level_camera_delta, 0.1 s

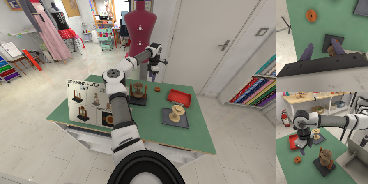R 111 431 613, 0 100 0, 20 0 -98, 62. Camera 612, 0 69 72, 100 0 0

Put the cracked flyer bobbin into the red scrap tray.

R459470473499500500500
